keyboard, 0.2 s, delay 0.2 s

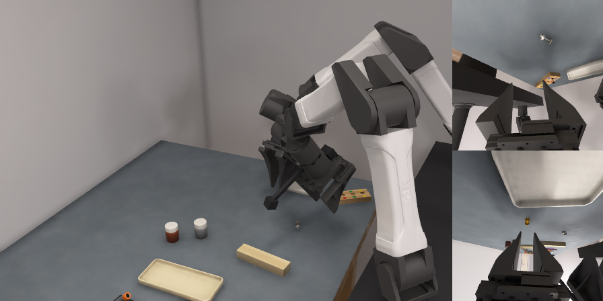R 99 657 1096, -45 75 -49, 73 -1 -68, 24. L 194 631 959, 52 80 30, -50 0 86, 59. Camera 703, -2 45 89, 100 5 0

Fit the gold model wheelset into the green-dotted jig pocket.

R> a1 L> x1
